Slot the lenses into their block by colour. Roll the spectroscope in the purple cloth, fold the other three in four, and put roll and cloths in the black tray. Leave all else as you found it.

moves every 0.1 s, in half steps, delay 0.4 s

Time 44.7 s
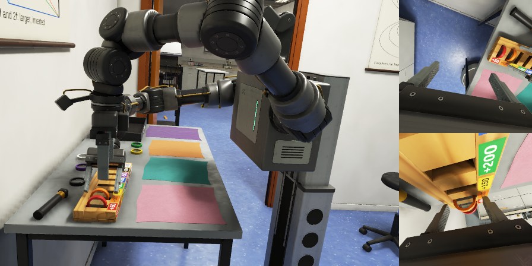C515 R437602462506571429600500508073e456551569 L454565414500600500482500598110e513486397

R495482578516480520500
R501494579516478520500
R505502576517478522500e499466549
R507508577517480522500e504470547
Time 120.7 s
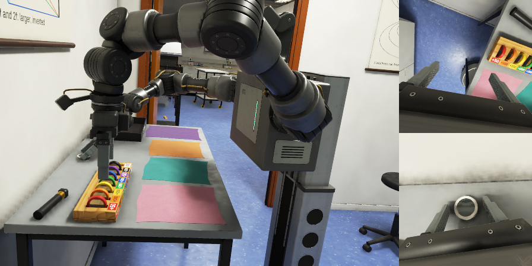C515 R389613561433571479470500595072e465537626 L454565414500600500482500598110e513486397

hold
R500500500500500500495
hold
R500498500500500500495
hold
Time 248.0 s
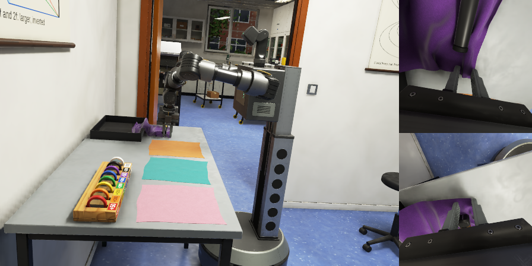C515 R461615723500600499600500505027e480515773 L466615669500600500600500504025e492517622

R500506500500500500497 L500506500501498498496
R502506501
R502504501 L500506500500500500495
R502504501500500500496
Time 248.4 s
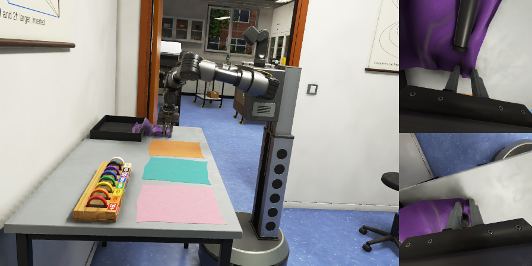C515 R461615723500600500600500505025e480515773 L466615669500600500600500504025e492517622

R502506501 L503506499
R502506501500500500495
R504506502 L503506499500500500495
R502506501500500500497
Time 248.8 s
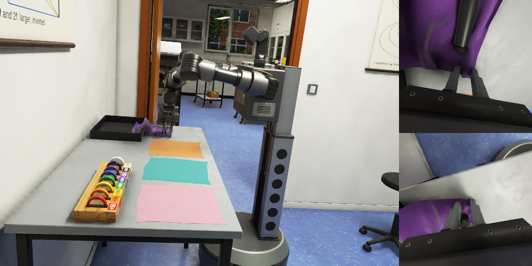C515 R462615723500600500600500505022e480515773 L466615669500600500600500505025e492518622

R502504501500500500496 L502506501501500498495
R502506501500500500497
R503506499 L503506499500500500497
R504506500500500500497
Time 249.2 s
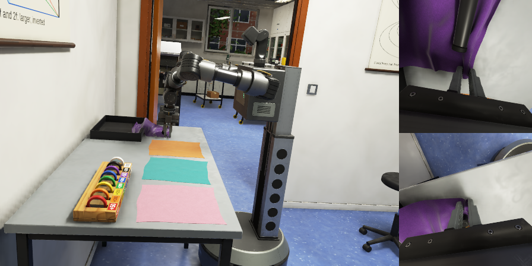C515 R462615723500600499600500505013e480515774 L466615669500600500600500505015e492518621

hold
hold
R502504501 L503506499501500498497
L503506499501500498505
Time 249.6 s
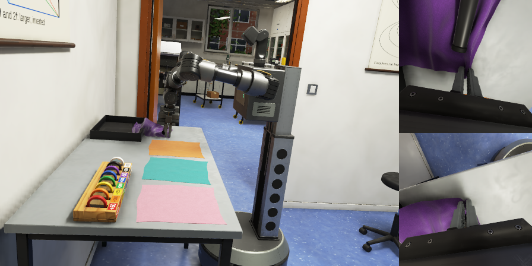C515 R463615723500600499600500505006e480515774 L467615670500600500600500505008e492518621

R502506501501500498505 L501506498498500499505
hold
hold
hold
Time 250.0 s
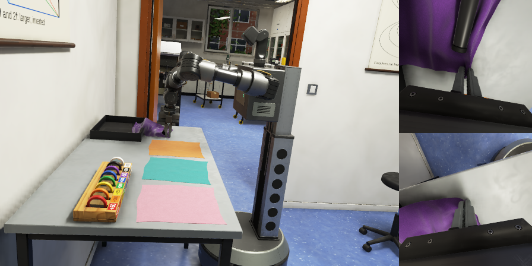C515 R463615723499600499600501505002e480515774 L467615670500600500600500504007e492518621

hold
R506504501500502500492 L504504500501500498492
R512502503 L512502498
R518500503 L518498499500500500497
R525498502 L525496498
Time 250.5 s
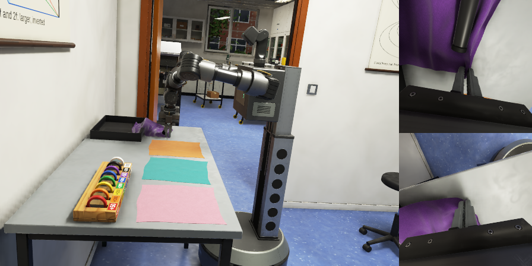C515 R463615723500600499600500505002e480515774 L467615669500600500600500504008e492517621

R532496503 L529496499
R533496503503500499500 L530498500
R533498503 L532498501
R533500503500500500500 L533500499501500498500
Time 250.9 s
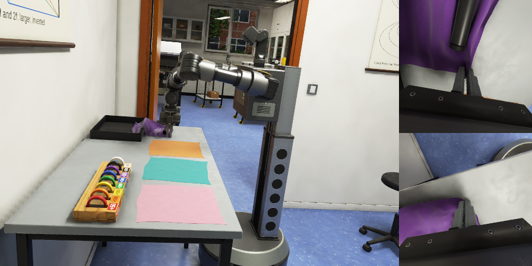C515 R465615723500600499600500504002e480515775 L469615669500600500600500504007e492517620

R533500503 L533500499
R533500503 L534500501
R534500501 L533500503
R532500501 L532500501
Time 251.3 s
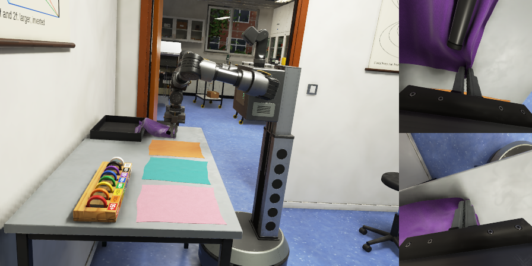C515 R472614724500600501600500504002e480514776 L475615669500600500600500504007e493517618

R534502501e502494496 L532500501
R534502501 L532500501e502494501
R534500501 L532500501
R533498503 L532500503
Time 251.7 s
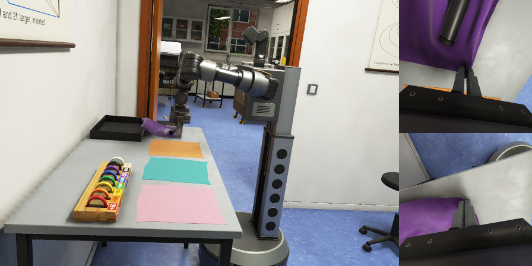C515 R479614725500600500600500504002e481515777 L482615669500600500600500504007e493517616

R533500503 L532500503
R532500501 L534500501
R532500501 L534500501
R534500501 L532500501
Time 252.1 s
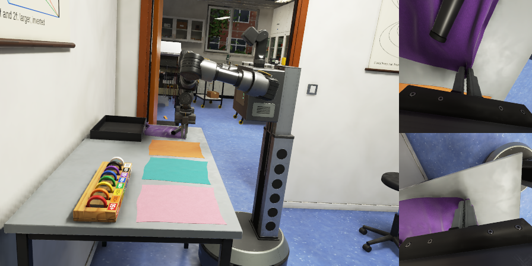C515 R486615725500600500600500504002e481514777 L489615669500600500600500504007e493516616

R534500501 L532500503
R534500501 L532500503
R530500502 L530500502
R527500503 L528500501
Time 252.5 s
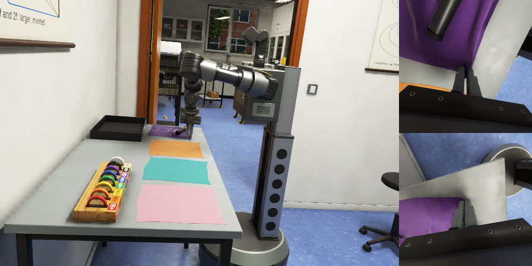C515 R493614725500600500600500504002e481514776 L496614670500600500600500504007e493516616

R523500501 L522500500
R515500500 L515500500
R509500499 L508500501
hold
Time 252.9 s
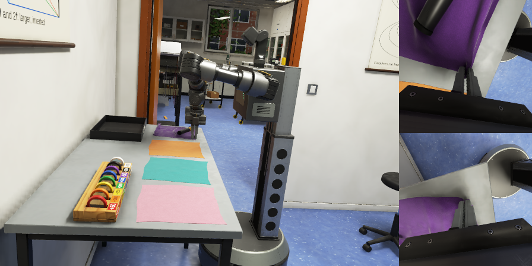C515 R500614725500600500600500504002e480514774 L503614670500600500600499504007e493517617

hold
hold
hold
R500502500 L501502498
